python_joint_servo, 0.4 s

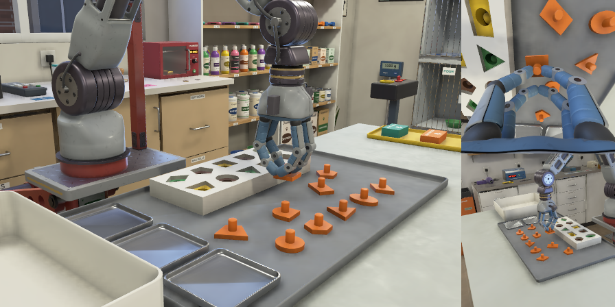R joints -8 25 107 0 48 0, 816 70 73, 0 0 -100, 99 12 0, 9, tips 18 -13 146, 18 11 146, -18 6 144, -18 -6 144. Torso joints 356. Base. Camera 1270 -583 318, -64 72 -27, 74 67 1
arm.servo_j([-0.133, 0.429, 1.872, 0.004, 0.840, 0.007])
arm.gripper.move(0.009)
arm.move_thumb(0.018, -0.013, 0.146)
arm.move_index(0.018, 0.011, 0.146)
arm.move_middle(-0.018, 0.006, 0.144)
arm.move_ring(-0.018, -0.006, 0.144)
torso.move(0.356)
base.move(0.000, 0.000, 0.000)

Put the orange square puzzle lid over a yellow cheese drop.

arm.servo_j([-0.163, 0.255, 2.139, -0.004, 0.751, 0.145])
arm.gripper.move(0.000)
arm.move_thumb(0.018, -0.004, 0.142)
arm.move_index(0.018, -0.003, 0.140)
arm.move_middle(-0.018, -0.002, 0.140)
arm.move_ring(-0.018, 0.002, 0.140)
